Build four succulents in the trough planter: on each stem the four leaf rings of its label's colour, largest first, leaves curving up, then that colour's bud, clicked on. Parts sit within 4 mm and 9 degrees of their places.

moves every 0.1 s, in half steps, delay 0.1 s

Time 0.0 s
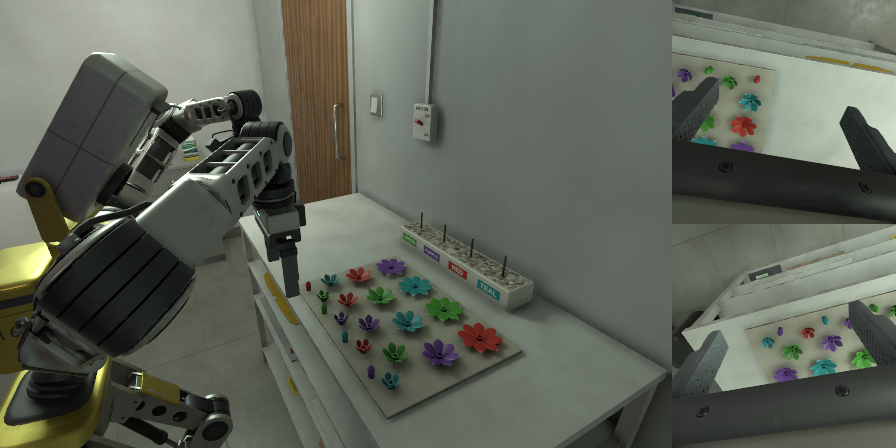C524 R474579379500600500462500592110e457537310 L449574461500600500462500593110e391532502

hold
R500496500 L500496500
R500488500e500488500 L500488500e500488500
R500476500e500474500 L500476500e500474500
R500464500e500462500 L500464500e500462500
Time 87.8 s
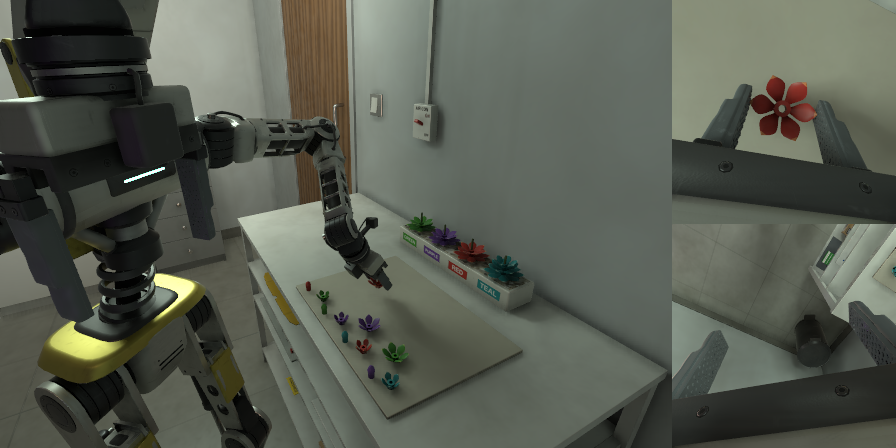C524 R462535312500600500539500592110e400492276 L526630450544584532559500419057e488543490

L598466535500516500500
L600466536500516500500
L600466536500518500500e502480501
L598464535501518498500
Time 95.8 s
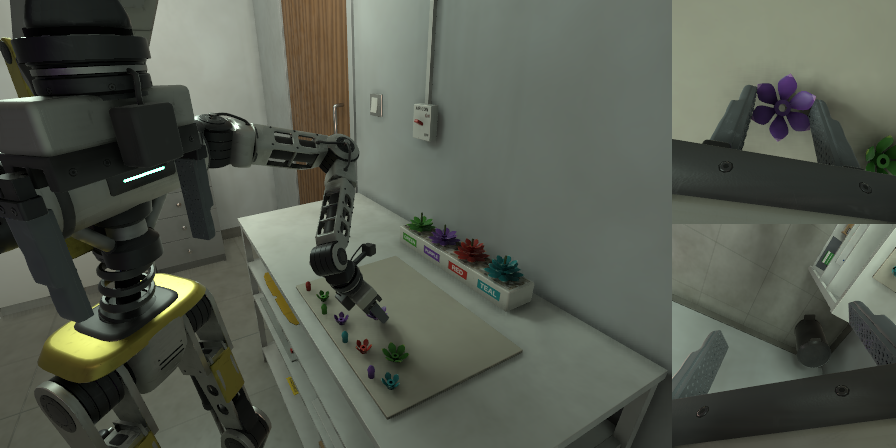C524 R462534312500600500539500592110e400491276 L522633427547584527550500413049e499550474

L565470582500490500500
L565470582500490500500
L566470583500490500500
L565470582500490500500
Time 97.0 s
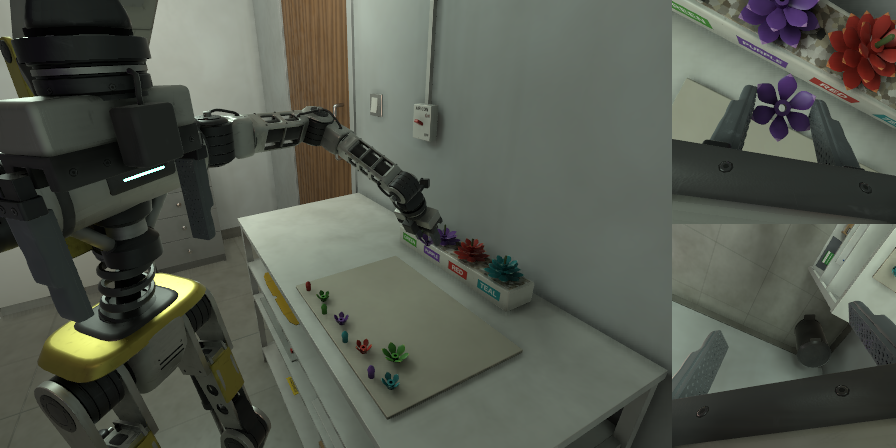C524 R462535312500600500539500592110e400492276 L564614480540584536567500426049e486537493

L564470578501492498500
L558472570501492498500
L546480560502492501500
L531494540
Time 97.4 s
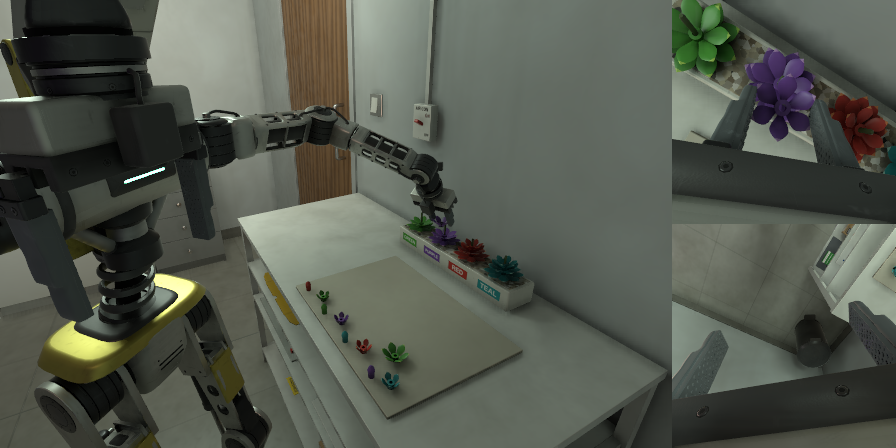C524 R462534312500600500539500592110e400492276 L575609494539584538571500429049e488537491

L517508521
L508510508
hold
hold
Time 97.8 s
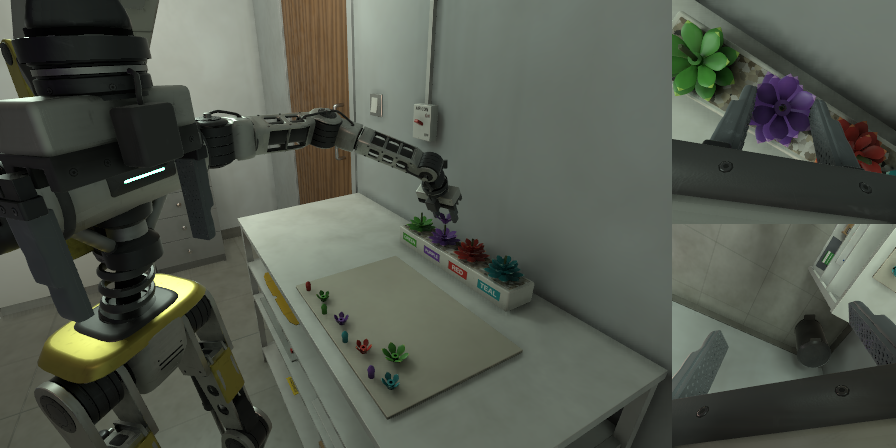C524 R462535312500600500539500592110e401492276 L579610498538584539572500430049e491538488

hold
L500502500
L502504501
L502508499
L501510498
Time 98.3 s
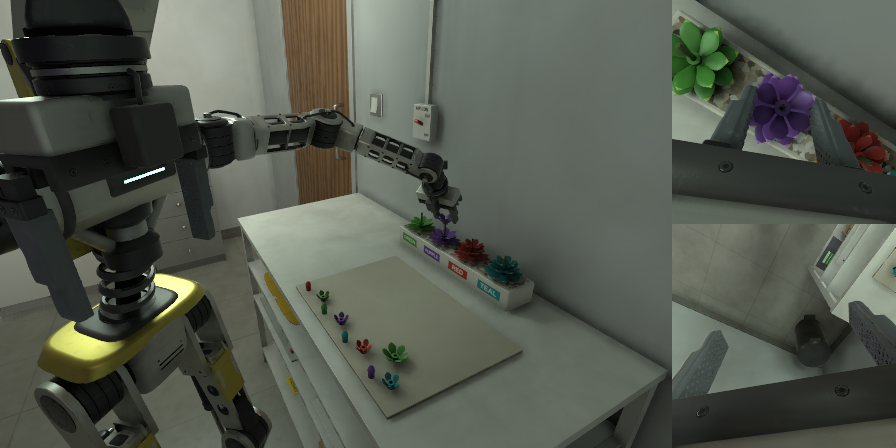C524 R462535312500600500539500592110e401492276 L579611498538584539572500430049e492538487

L500510500
L499512502
L500520500
L500526500
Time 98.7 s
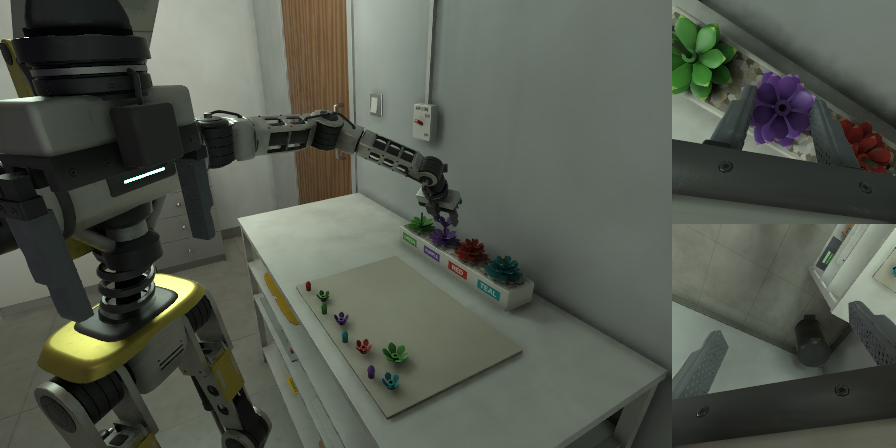C524 R462535312500600500539500592110e401492276 L579613498538584539572500430049e492539487

L500528500
L500528500
L500520500
L500510500
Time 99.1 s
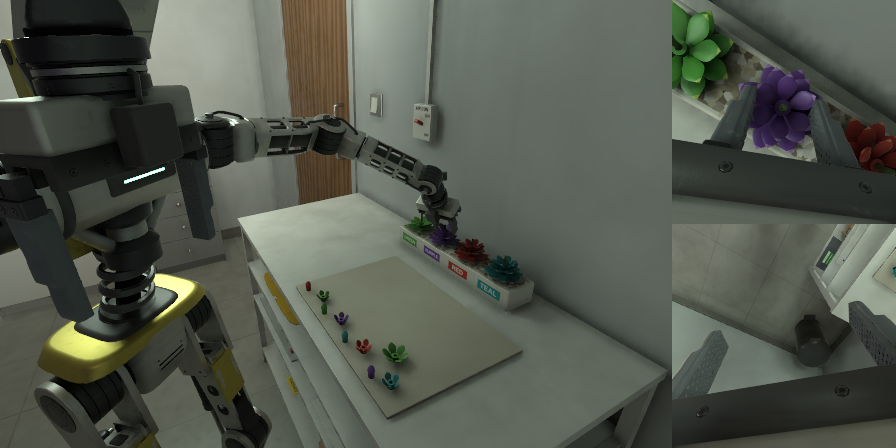C524 R462535312500600500539500592110e401492276 L579619498538584539572500430049e493542484

hold
hold
L500500500500500500510
hold
hold
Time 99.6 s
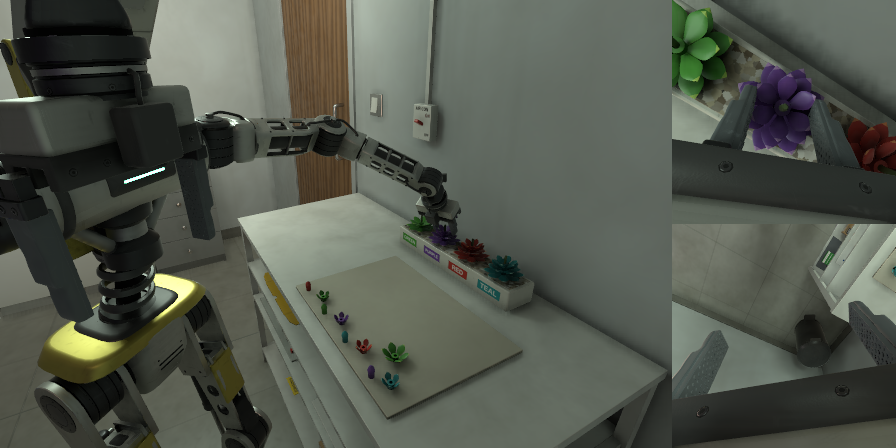C524 R462535312500600500539500592110e401492276 L579620498538584539572500430053e494542484

hold
L500496500
L499478498
L496458493
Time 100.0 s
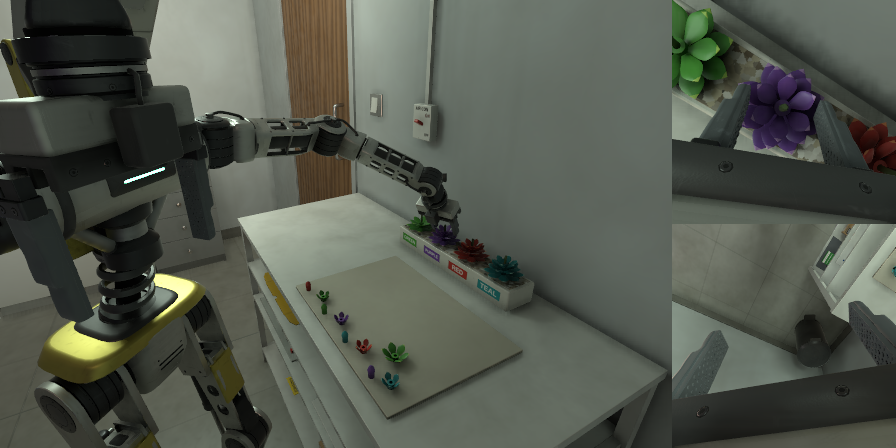C524 R462535312500600500539500592110e401492276 L579619498538584539572500430059e493542484

L480454466
L466464435
L455488413500502500500
L452508404e497490503
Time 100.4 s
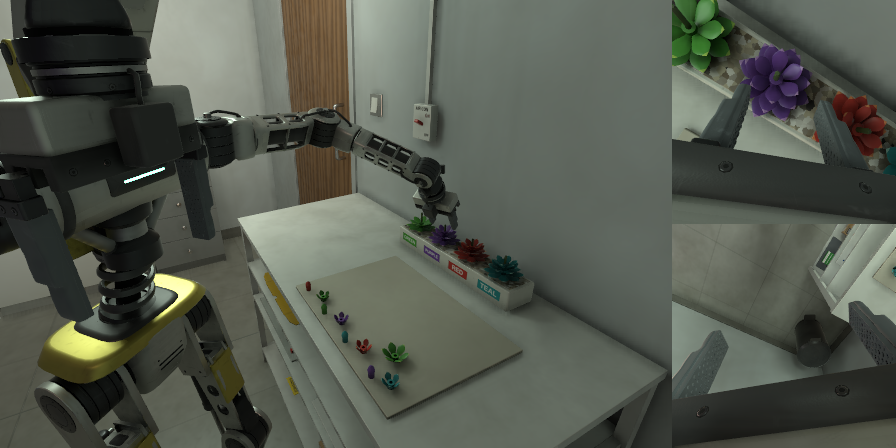C524 R462535312500600500539500592110e401492276 L573611486538584539571500430059e490537490

L450520401e509496490
L451520399500502500500e515500483
L449522401
L448520403499502502500
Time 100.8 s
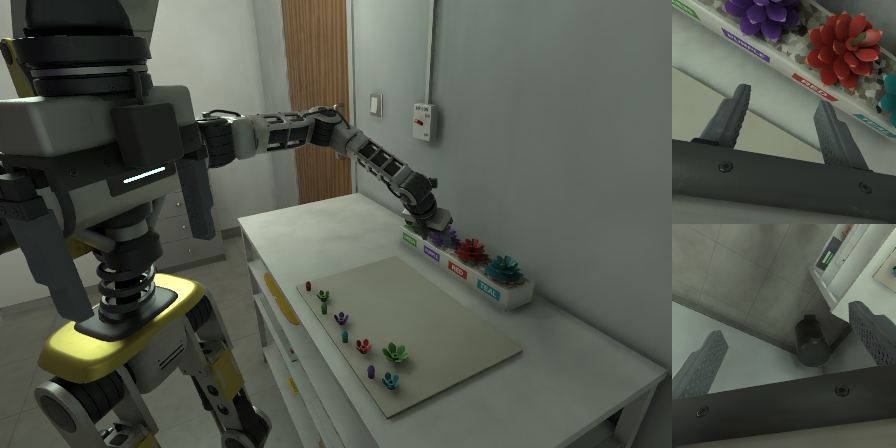C524 R462535312500600500539500592110e401492276 L563614467539583539570500429059e491537488

L449520401499502502500
L450520401
L450520401500502500500
L450518401498504499500e532510444
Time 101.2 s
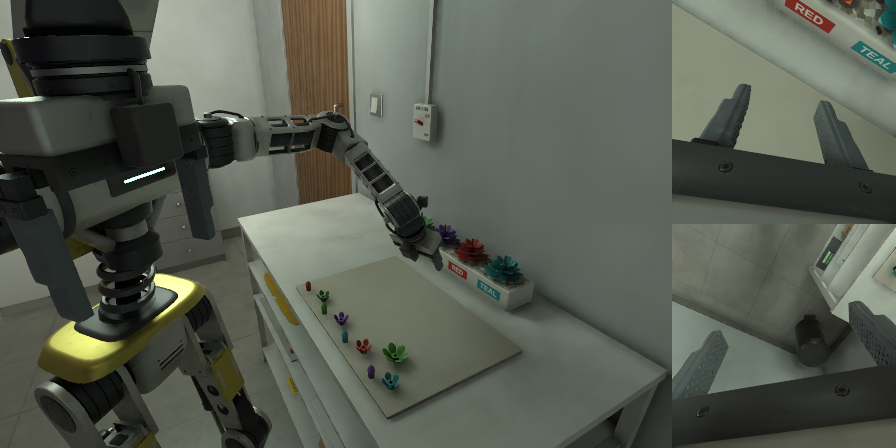C524 R462535312500600500539500592110e401492276 L551619443540584538569500428059e498540478

L449520401
L450518401500502500500
L449520401
L450518401499502502500
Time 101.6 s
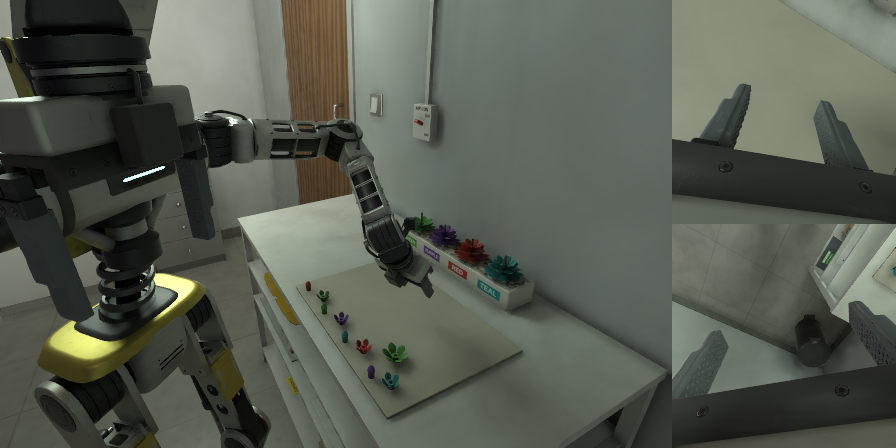C524 R462535312500600500539500592110e401491276 L540623422541584537568500427059e504544464

L448520403e519524416
L450520403500502500500e515520415
L454518411
L461516423500502500500
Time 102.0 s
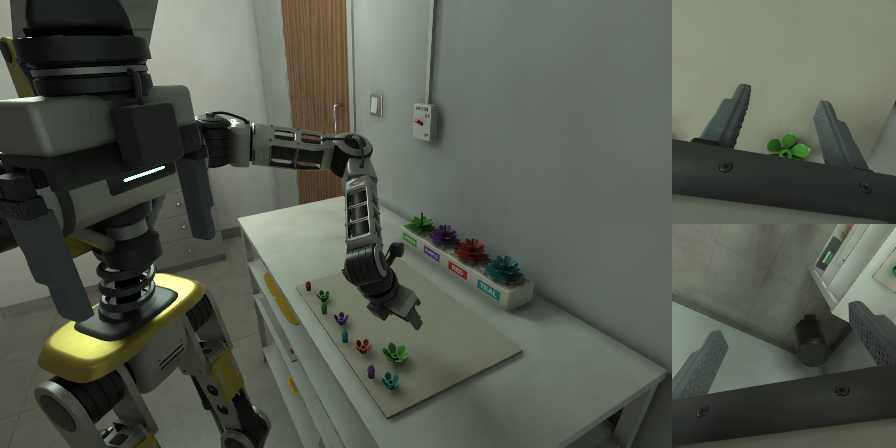C524 R462535312500600500539500592110e401491276 L530627404541584537567500426059e507548451

L473520447
L485524471
L495516488
hold
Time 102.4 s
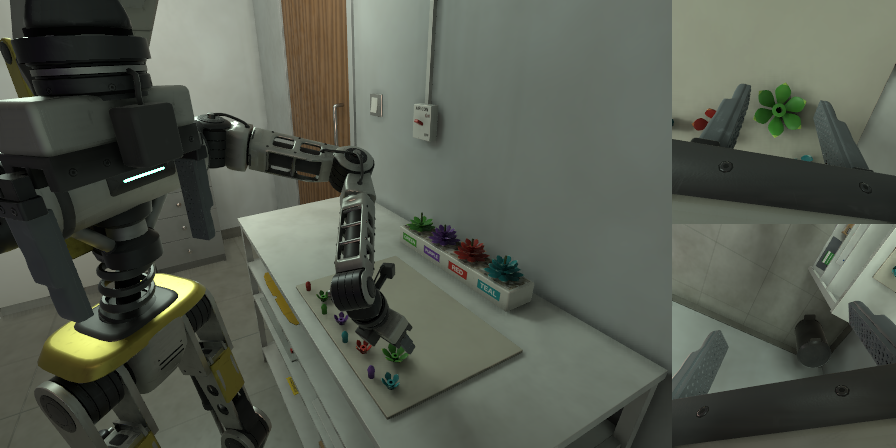C524 R462535312500600500539500592110e401492276 L525631394541584537567500425059e507553439

hold
hold
L500514500
L500528500
L500534500500502500500
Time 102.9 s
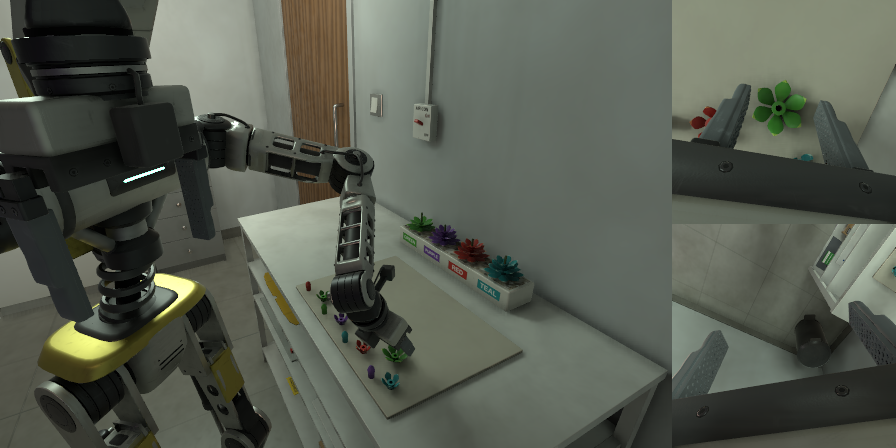C524 R462535312500600500539500592110e401492276 L525633394541584536567500425059e506555438

L500530500
L500520500
L498510499
L500504500
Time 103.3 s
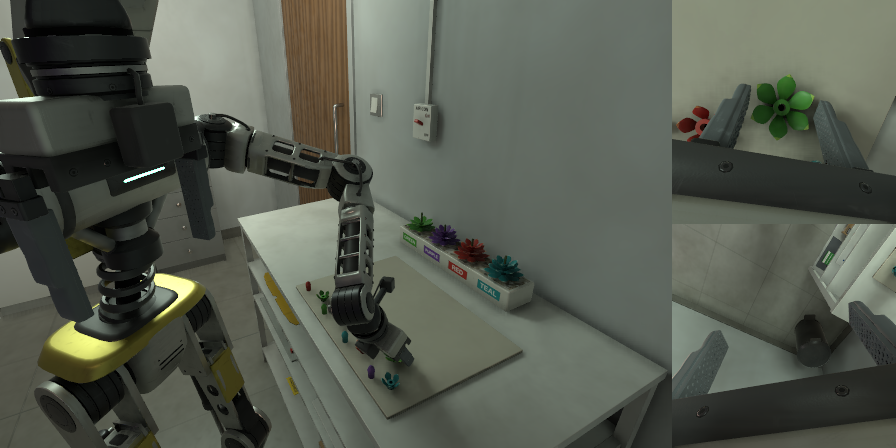C524 R462535312500600500539500592110e401492276 L525638394541584536566500425059e505557437

hold
hold
L500498500500500500487
hold
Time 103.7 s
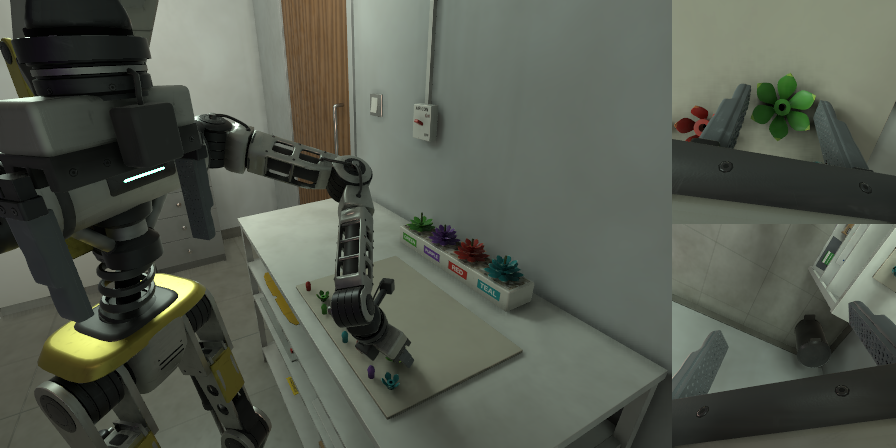C524 R462535312500600500539500592110e401492276 L525639394541584536566500425056e505557437

hold
hold
L501500504500500500495
L505492518
L511482536
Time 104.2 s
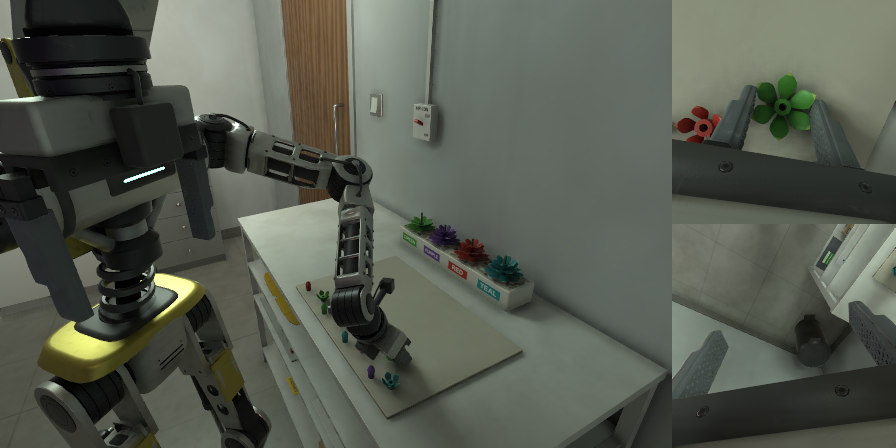C524 R462535312500600500539500592110e401492276 L525639394541584536566500425049e505557437

L521476568500498500500
L530476593e501464585
L535476605e495460594
L533476607e487462594
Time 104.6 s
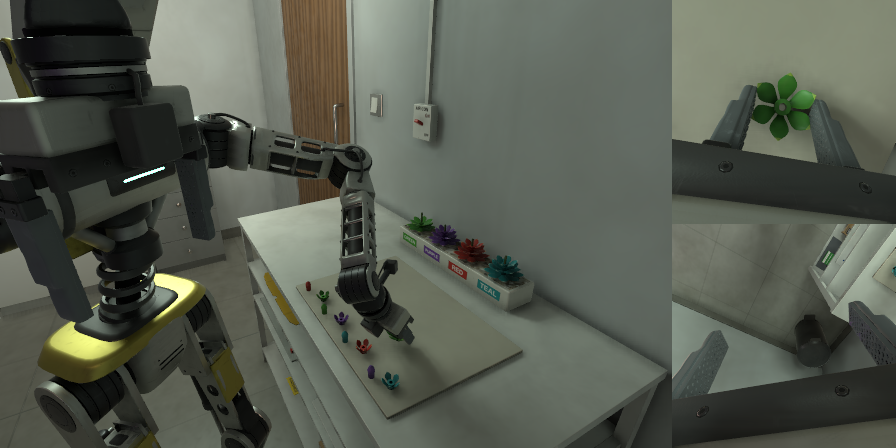C524 R462535312500600500539500592110e400492276 L530634407541584536566500425049e506552450

L533476607500498500500
L535474605
L535476607502498501500
L533476607
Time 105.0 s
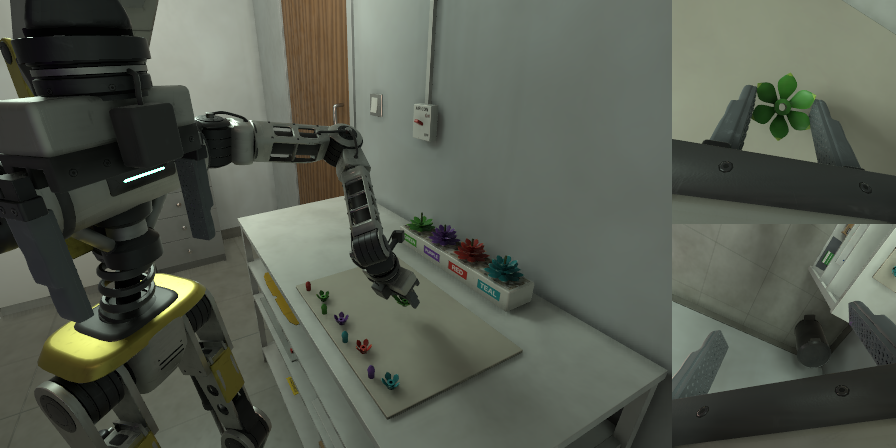C524 R462535312500600500539500592110e400492276 L538628433541584536567500426049e499544475

L535476607500498500500
L535476607e455472566
L535476607
L533474605
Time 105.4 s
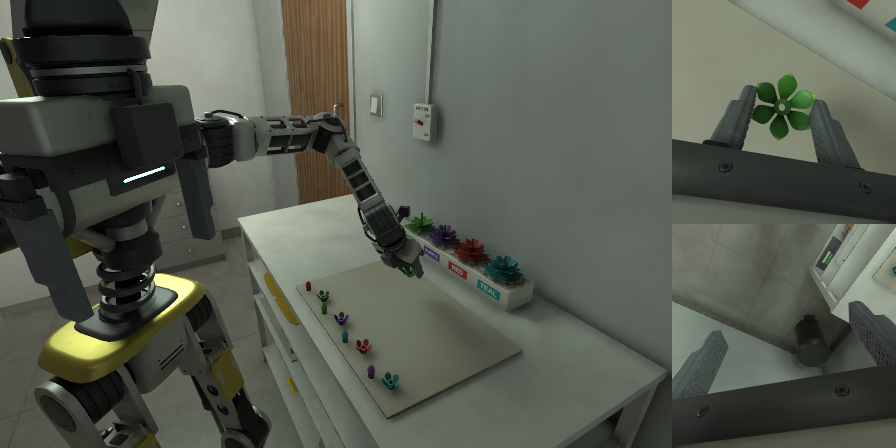C524 R462534313500600500539500592110e401491276 L545623456540584537568500426049e490538489

L533476605
L535474607501498498500
L535476607
L535476605500498500500
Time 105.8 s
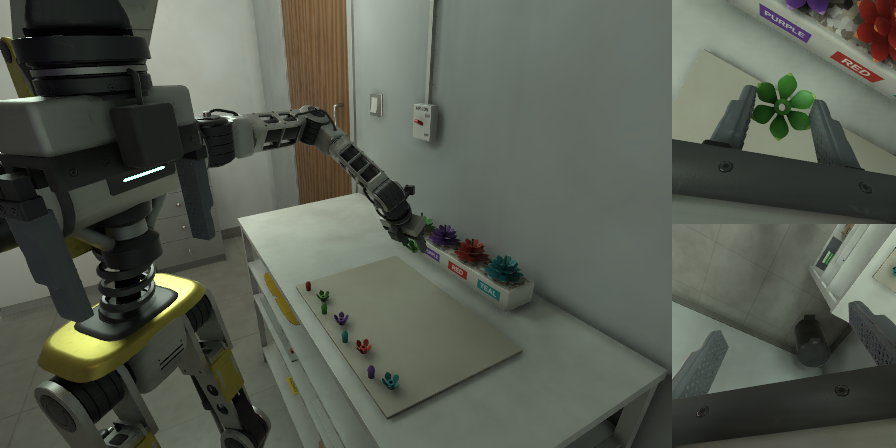C524 R462535312500600500539500592110e400491276 L553618479540584537568500427049e480537498

L533476607
L533474607
L533474607
L534476603
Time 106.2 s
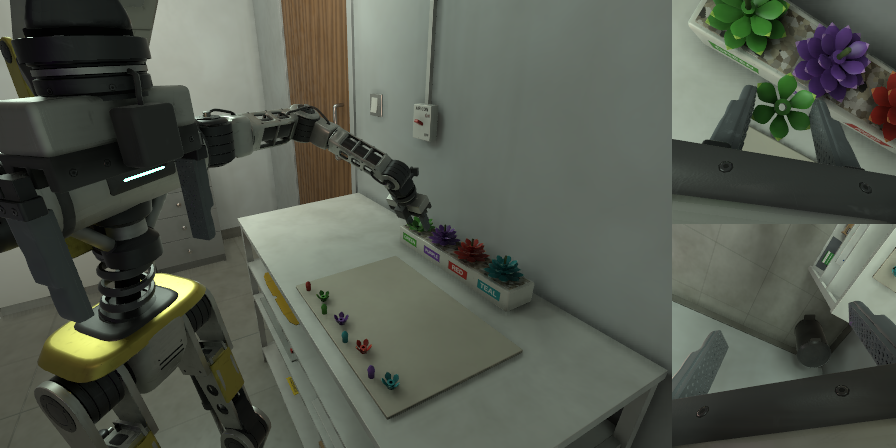C524 R462535312500600500539500592110e400491276 L560612502539584537569500428049e476536502

L530478593502498501500
L526482580
L519498553
L510510530501500498500
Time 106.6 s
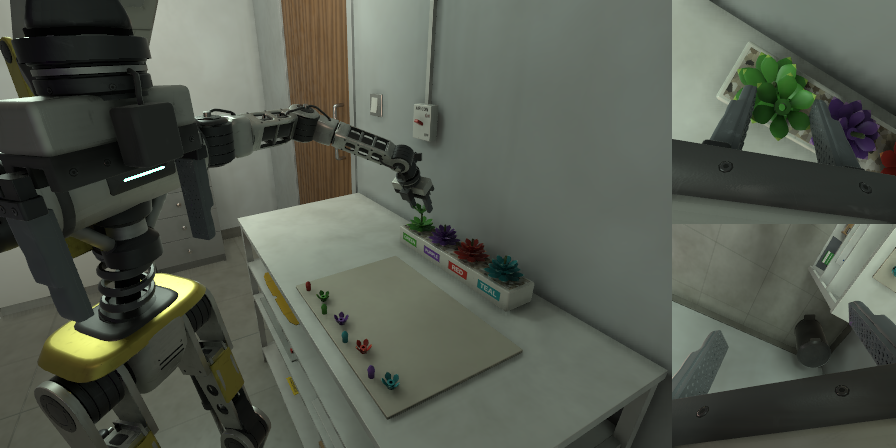C524 R462535312500600500539500592110e400491276 L566608520539584538570500428049e478537500

L505510512
hold
hold
hold
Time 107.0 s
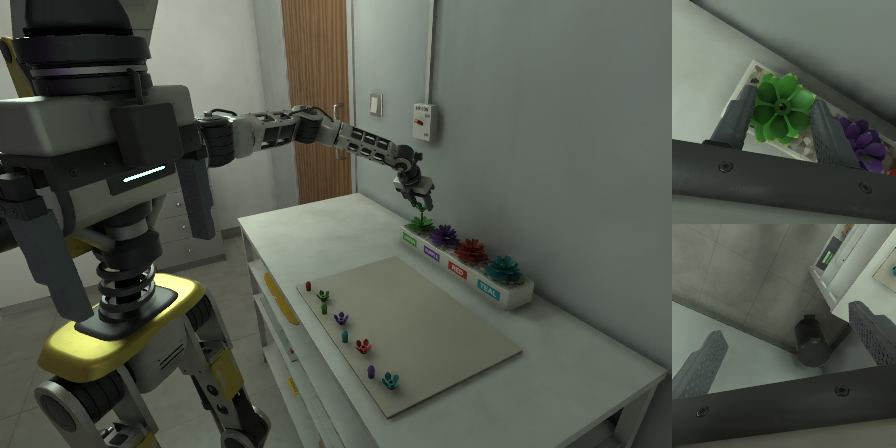C524 R462535312500600500539500592110e400491276 L567610523539584538570500428049e478537500

L500502500
L501504498
L501508498
L500510500
L500510500
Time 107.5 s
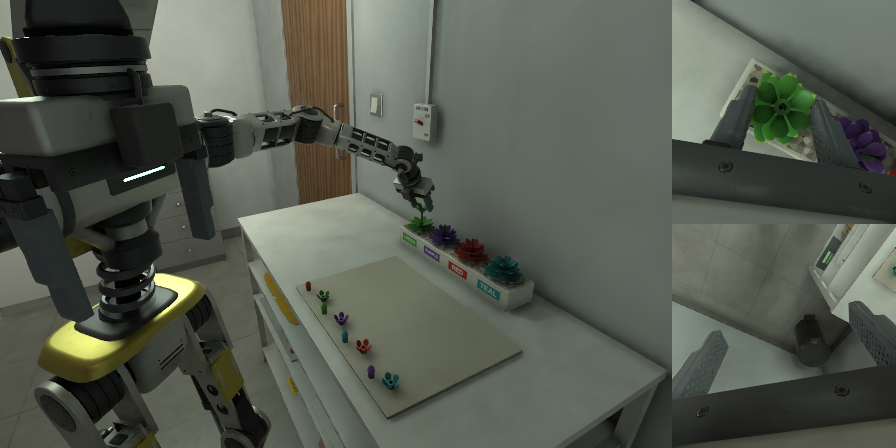C524 R462535312500600500539500592110e401491276 L567611522539584538570500428049e479537499

L500512500e509496496
L500520500
L502526501
L500530500
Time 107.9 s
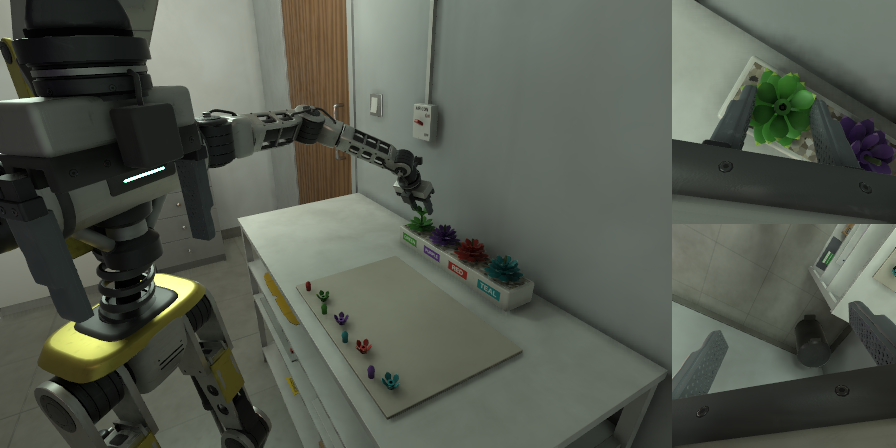C524 R462535312500600500539500592110e401492276 L567615523539584538570500428049e481538498

L498528499
L500518500
L500510500
hold
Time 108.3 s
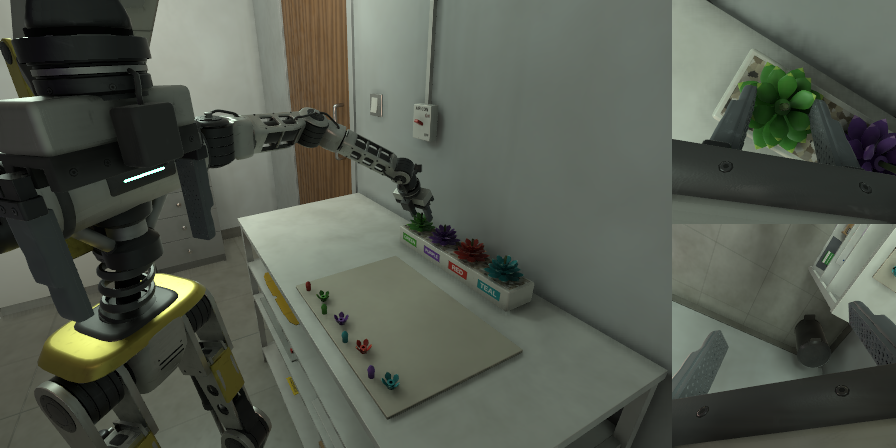C524 R462534312500600500539500592110e401492276 L567619523539584538570500428049e482539497

hold
L500500500500500500510
hold
hold
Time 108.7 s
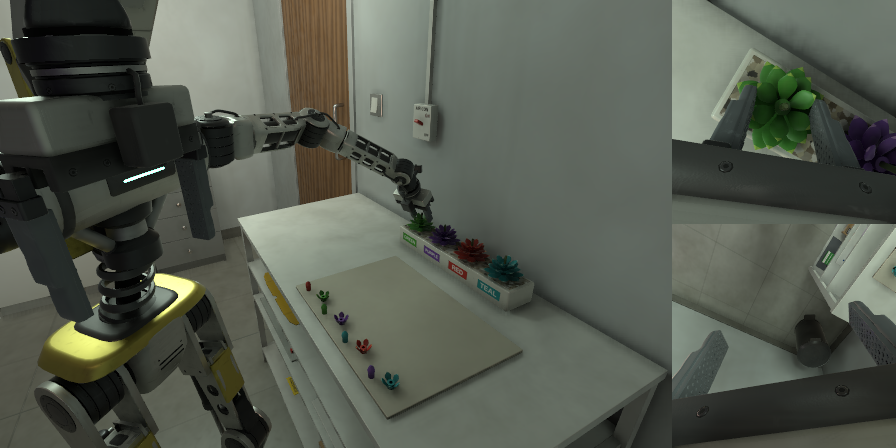C524 R462535312500600500539500592110e401492276 L567620523539584538570500428050e482539496

L500500500
L500496500
L499480498
L498460493500502500500
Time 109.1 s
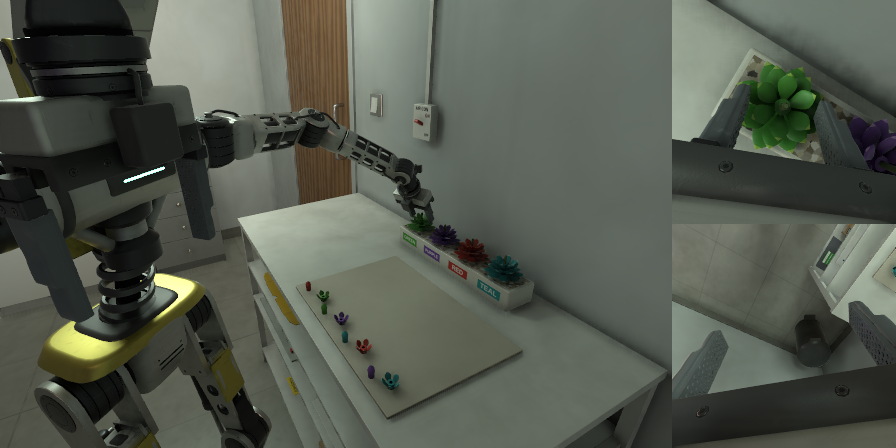C524 R462535312500600500539500592110e401492276 L567619523539584538570500428059e482539497

L491452471500510500500
L483458441500520500484
L476480415500530500500
L472504399500536500500
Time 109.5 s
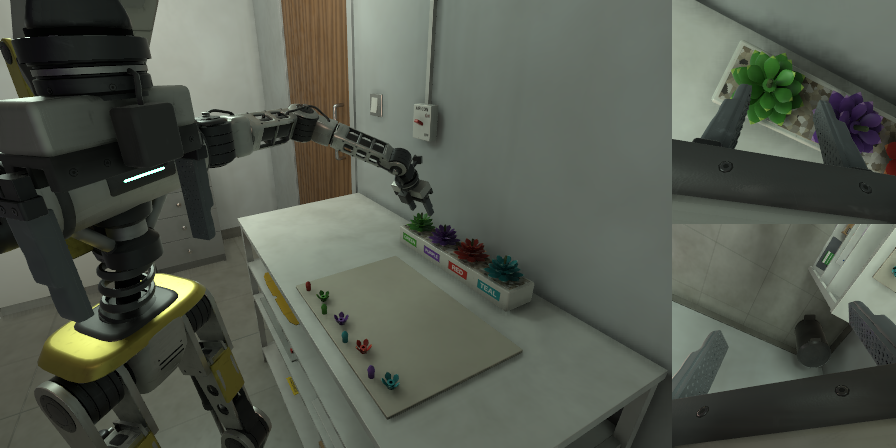C524 R462535312500600500539500592110e401492276 L564610511544584533559500419043e474536503

L472516393498536499500
L470518392498536499500
L468516390499538498500
L468516390501538498500
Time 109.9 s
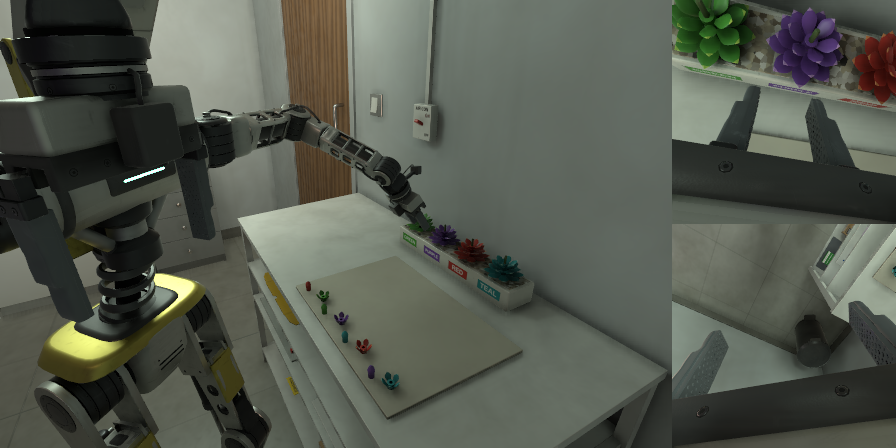C524 R462535312500600500539500592110e401492276 L558613491551583521539499408043e470536505

L468516390500538500500
L468516390498538499500
L468516392498536499500
L468516392500536500500
